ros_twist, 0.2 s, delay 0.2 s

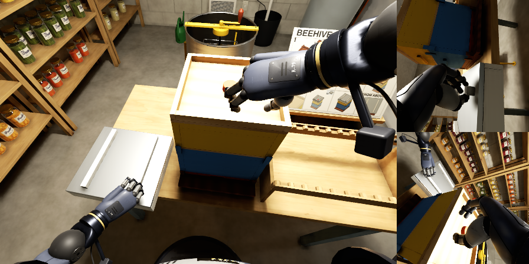R 380 -120 433, 43 -7 -90, 17 98 0, 44, tips 15 17 124, 24 77 126, 6 76 125, -10 40 66, -22 39 59. L 342 210 80, 72 7 -69, -36 88 -29, 10, tips 14 -35 123, 24 -65 126, 5 -55 122, -12 -57 122, -27 -58 109. Base. Camera 123 -3 702, 59 -2 -81, -4 -100 0

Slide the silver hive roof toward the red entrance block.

right_twist: {linear: {x: 0.000, y: 0.000, z: 0.000}, angular: {x: 0.00, y: 0.00, z: 0.00}}
right_gripper: {position: 0.045}
right_thumb: {thumb_x: 0.000, thumb_y: 0.000, thumb_z: 0.000}
right_index: {index_x: 0.000, index_y: 0.000, index_z: 0.000}
right_middle: {middle_x: 0.000, middle_y: 0.000, middle_z: 0.000}
right_ring: {ring_x: 0.000, ring_y: 0.000, ring_z: 0.000}
right_little: {little_x: 0.000, little_y: 0.000, little_z: 0.000}
left_twist: {linear: {x: -0.002, y: -0.001, z: 0.003}, angular: {x: -0.02, y: 0.01, z: 0.01}}
left_gripper: {position: 0.016}
left_thumb: {thumb_x: -0.005, thumb_y: 0.021, thumb_z: -0.002}
left_index: {index_x: -0.003, index_y: -0.018, index_z: -0.001}
left_middle: {middle_x: -0.001, middle_y: -0.015, middle_z: 0.000}
left_ring: {ring_x: 0.000, ring_y: -0.017, ring_z: -0.001}
left_little: {little_x: 0.000, little_y: -0.017, little_z: 0.000}
cmd_vel: {linear: {x: 0.000, y: 0.000}, angular: {z: 0.00}}
